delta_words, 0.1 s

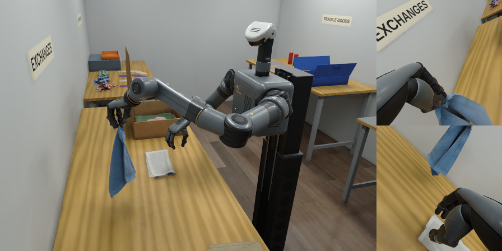R -42 671 1256, 0 100 -2, -91 -1 -42, 34, tips 17 21 123, 26 72 125, 6 72 124, -15 72 121. L -267 466 1050, -15 98 8, 88 18 -44, 0, tips 17 -39 123, 23 -47 124, 6 -52 125, -13 -47 121. Base. Camera 860, 1 41 91, 100 -1 0

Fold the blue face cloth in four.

R right 0 close 1t500500500i500500500r500500500 L right 0t505467483i498518491m500512494r500500500 B500500500
